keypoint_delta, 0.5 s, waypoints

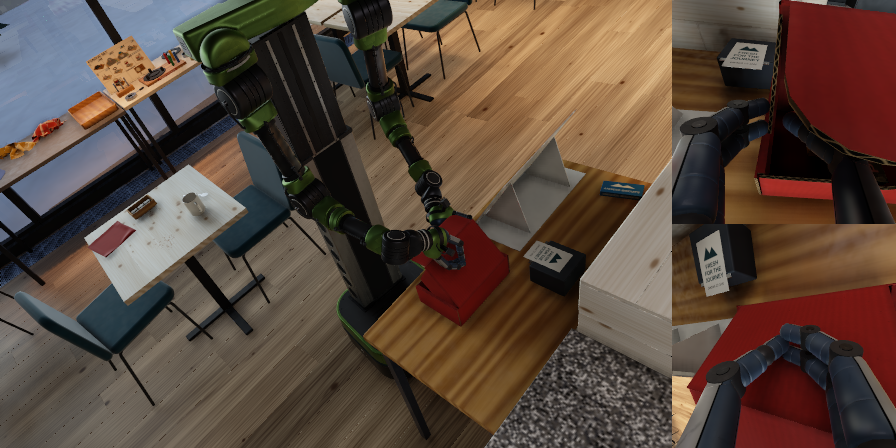R 27 1105 928, 50 86 4, -67 42 -61, 0, tips 0 -4 145, 12 5 146, -12 4 146. L 73 1164 1061, 63 36 -69, -74 0 -68, 12, tips 0 8 144, 12 -22 146, -12 -22 146. Base. Camera 2102, -21 66 72, 95 30 0

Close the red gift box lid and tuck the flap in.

R500503501499499501499499501t500502499i500498499m500499500 L464480574452506476481507480t500511501i500501500m500501501 B500500500
